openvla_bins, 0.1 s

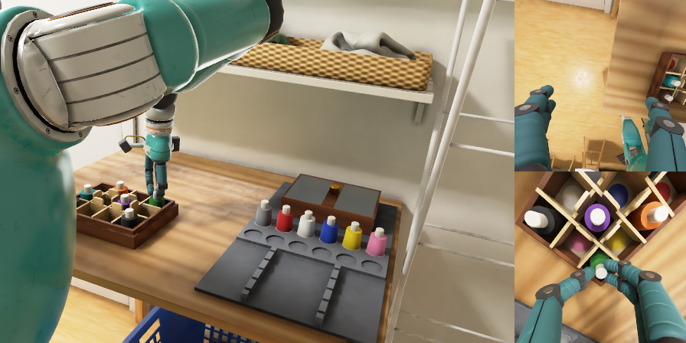R -231 46 969, -12 90 41, -41 -43 81, 13, tips 0 -16 145, 12 13 146, -12 13 147. L -602 -141 976, -8 92 38, 96 18 -22, 126, tips 0 75 145, 12 -74 147, -12 -74 147. Base. Camera 498, 8 -92 -38

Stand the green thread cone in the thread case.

128 128 128 128 128 128 35 128 128 128 128 129 128 128 130 128 128 128 128 128 128 128 255 128 128 128 128 128 128 128 128 128 128 128 128
